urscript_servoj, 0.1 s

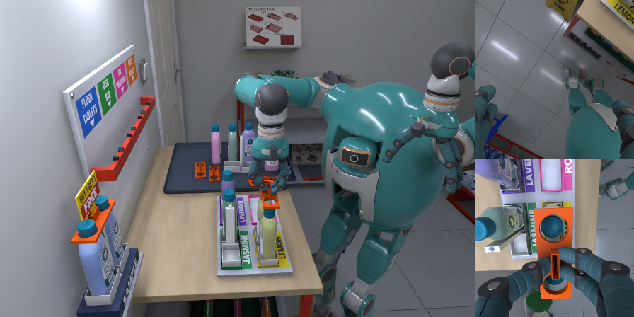R joints 110 33 -68 76 100 -100 -80, 490 5 221, -1 0 -100, -85 53 1, 3, tips 0 -10 144, 12 11 146, -12 10 146. L joints 14 134 31 123 -37 88 -42, 270 255 316, 0 0 -100, 0 -100 0, 126, tips 0 75 145, 12 -74 147, -12 -74 147. Torso joints 469. Base. Camera 956 521 676, -51 -72 -47, -81 58 0
servoj([1.9252, 0.5685, -1.1854, 1.3191, 1.7540, -1.7506, -1.3955]) # right
rq_move(248) # right
set_thumb([0.000, -0.010, 0.144]) # right
set_index([0.012, 0.011, 0.146]) # right
set_middle([-0.012, 0.010, 0.146]) # right
servoj([0.2402, 2.3329, 0.5471, 2.1436, -0.6540, 1.5339, -0.7298]) # left
rq_move(0) # left
set_thumb([0.000, 0.075, 0.145]) # left
set_index([0.012, -0.074, 0.147]) # left
set_middle([-0.012, -0.074, 0.147]) # left
set_torso([0.469])
set_base([0.000, 0.000, 0.0000])

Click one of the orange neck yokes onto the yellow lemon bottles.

servoj([1.9104, 0.5681, -1.1804, 1.3105, 1.7533, -1.7411, -1.4244]) # right
rq_move(255) # right
set_thumb([0.000, 0.010, 0.134]) # right
set_index([0.012, -0.005, 0.139]) # right
set_middle([-0.012, -0.007, 0.138]) # right
servoj([0.2392, 2.3336, 0.5473, 2.1432, -0.6538, 1.5334, -0.7301]) # left
